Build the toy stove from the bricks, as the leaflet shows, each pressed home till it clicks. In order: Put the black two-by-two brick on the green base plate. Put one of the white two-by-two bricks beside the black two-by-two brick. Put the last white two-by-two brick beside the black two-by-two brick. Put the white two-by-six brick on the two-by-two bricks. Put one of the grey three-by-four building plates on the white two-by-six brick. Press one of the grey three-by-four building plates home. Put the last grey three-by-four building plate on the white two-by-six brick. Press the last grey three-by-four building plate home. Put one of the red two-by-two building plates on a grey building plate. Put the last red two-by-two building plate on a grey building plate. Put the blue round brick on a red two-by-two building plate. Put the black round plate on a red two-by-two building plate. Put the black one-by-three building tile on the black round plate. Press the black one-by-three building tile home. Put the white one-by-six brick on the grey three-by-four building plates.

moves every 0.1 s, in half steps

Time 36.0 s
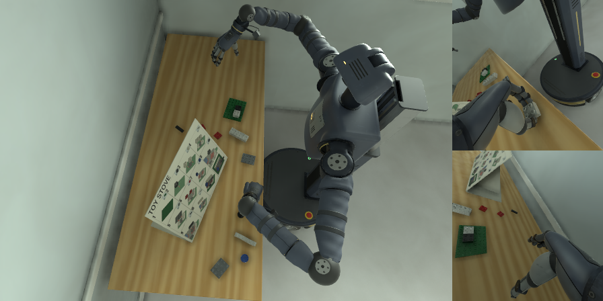C564 R512741495500600500416500446096t515488623i521606624m504606625r487607622l472604602e603721529 L541784335500600500461500408026t515475624i523434625m506435625r490460561l479460555e578713259

L498470516500486500500r500500497l500500498
L496470538500476500500
L495474561500466500500r500499498l500499498
L493480583500464500500
L491484599500464500500e436506523
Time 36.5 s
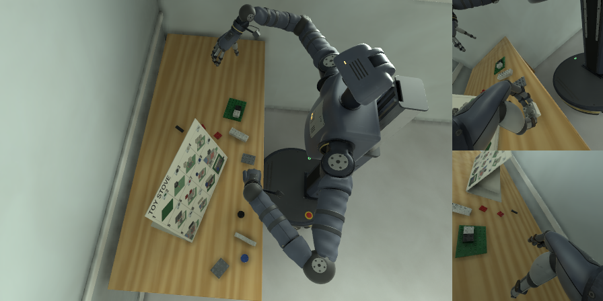C564 R512741495500600500416500446096t515488623i521606624m504606625r487607622l472604602e603721529 L539777350500600499487499401026t515475624i523434625m506435625r490459558l479460553e575714261

L491488607502462500500r499499498l500499499
L491490609502462500500
L493494610500462500500
L493496610500462502500m500514494r500498499l500499499
L491496609501462502500
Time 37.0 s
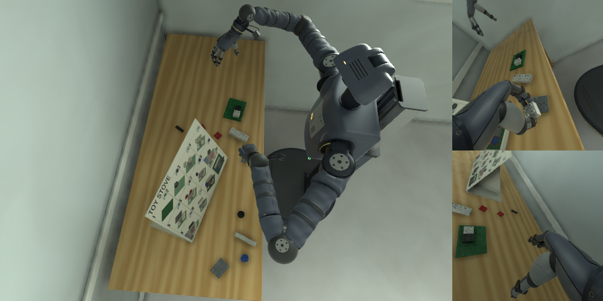C564 R512741495500600500416500446096t515488623i521606624m504606625r487607622l472604602e602721529 L537775380500600499522499402026t515475624i523434625m506435625r490457556l478458551e550718275

L491498609502462500500
L490498611502460500500e411528616
L490498611500460502500e418526628
L491498609500462502500e432526636
L491500609500462502500e447524641
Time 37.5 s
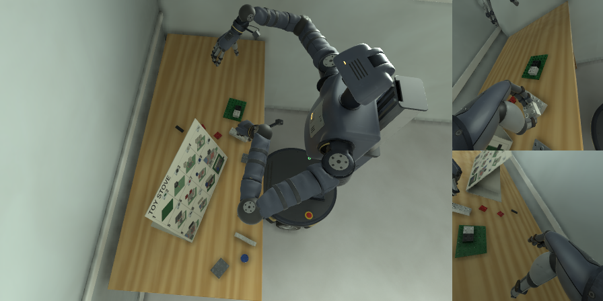C564 R512741495500600500416500446096t515488623i521606624m504606625r487607622l472604602e602721529 L534773409501600500554499416026t515475624i523434625m506435625r490457556l478458551e528726306

L491502609500462502500e460518640
L491502609501462502500
L491504607500462500500
L491504607500462500500
L491506609500462502500t501472490i499513496e512504637
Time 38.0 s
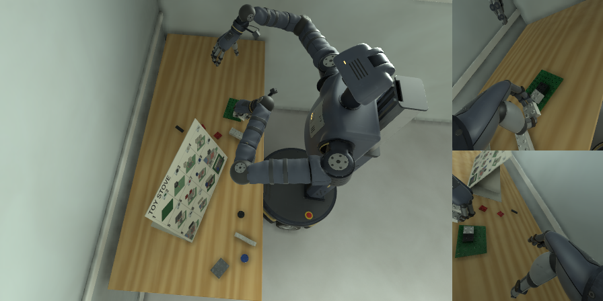C564 R512741495500600500416500446096t515488623i521606624m504606625r487607622l472604602e602721529 L532773439501600500580499440026t515475624i523434625m506435625r490457556l478458551e523731344

L491510607500462502500e522500632
L492512597500462502500e531500619
L493516585500464502500e538504603
L494524563500468502500e536506579
L495530542502476500500e529508555
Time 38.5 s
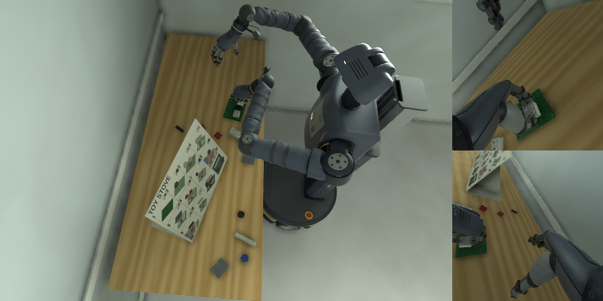C564 R512741495500600500416500446096t515488623i521606624m504606625r487607622l472604602e602721529 L530777461500600500595500469026t515475624i524435625m506435625r490457556l478458551e531733373

L497534522502486500500
L498530508
L500520500
hold
hold
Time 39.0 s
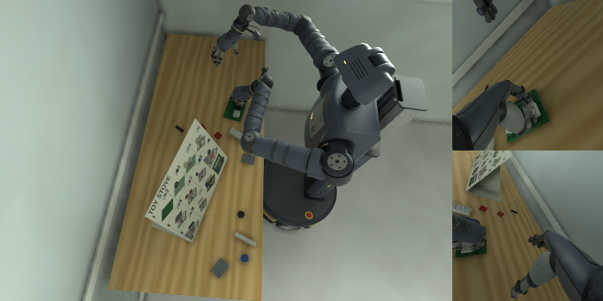C564 R512741495500600500416500446096t515488623i521606624m504606625r487607622l472604602e603721529 L530782463500600500596500472026t515475624i524435625m506435625r490457556l478458551e534735377

hold
L497504495
L496504493
L498506493
L497506495
L499508496
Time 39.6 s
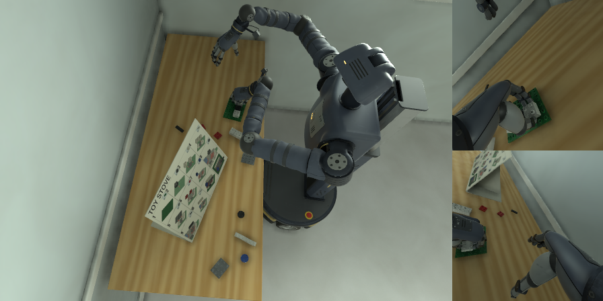C564 R512741495500600500416500446096t515488623i521606624m504606625r487607622l472604602e603721529 L529783462500600500596500472026t515475624i524435625m506435625r490457556l478458551e534736376

L500510498
L500508500500502500500
hold
hold
L500510500
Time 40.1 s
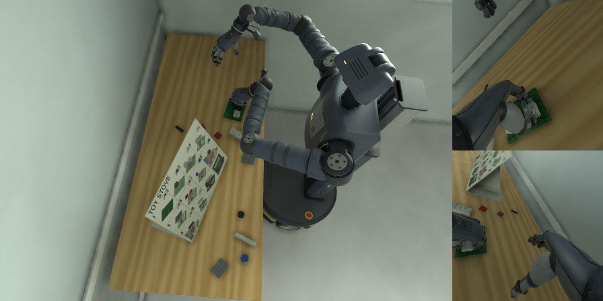C564 R512741495500600500416500446096t515488623i521606624m504606625r487607622l472604602e603721529 L529784462500600500596500471026t515475624i524435625m506435625r490457556l478458551e534736375

L500516500
L500520500
L498522500
L500522498t503472491i498512496
L500524498
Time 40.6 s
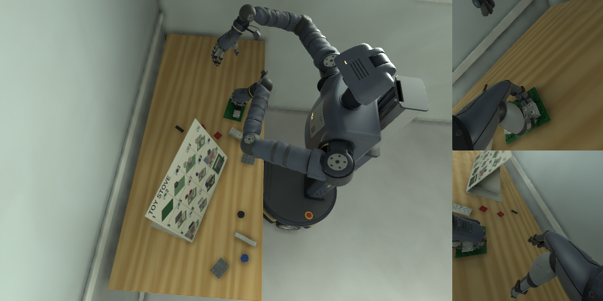C564 R512740495500600500416500446096t515488623i521606624m504606625r487607622l472604602e603721529 L529785462500600501596501471026t514476624i524435625m506435624r490457556l478458551e534737375

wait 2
L500518498t502485497i499506499m500507498
L500514498t500501500i500501500m500501500
L499510498t500502500i500499500m500499500
L500506498t500502500i500497500m500498500
L500502498t500502500i500496500m500496500
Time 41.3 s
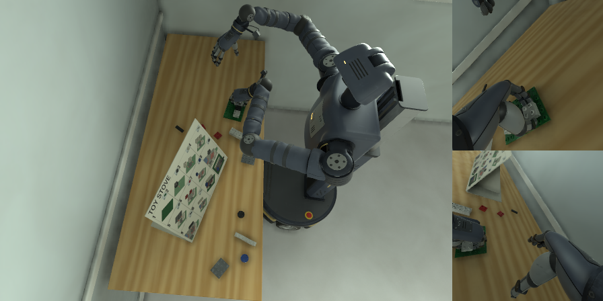C564 R512741495500600500416500446096t515488623i521606624m504606625r487607622l472604602e603721529 L529785462500600500596500471030t514479624i524434625m506433625r490457556l478458551e534737375

L500498500t500506500i500491500m500491500r500501502l500501501
L500492500t500514500i500483500m500483500r500504503l501502505
L502486500t501520500i500477500m500478500r500501505l500501503
L500480500t501524500i500475501m500475501r500501503l501501505
L500474498500504500500t501520499i500482500m500478501r500499505l501501504e490478498
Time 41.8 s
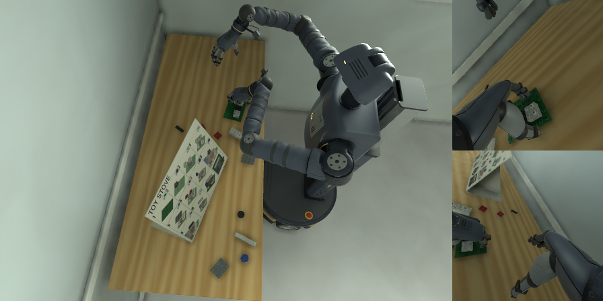C564 R512741495500600500416500446096t515488623i521606624m504606625r487607622l472604602e603721529 L529783462500600500596500471070t515496625i524410626m506411625r490459560l478459555e534736375

L499466487500506500500m500487500
L498464477500508500500t500504499i500495498r500499503l500501502
L498470460500508500500i500497499r500500502
L497480446500508500500l500500501
L495490437500508500500r500501501
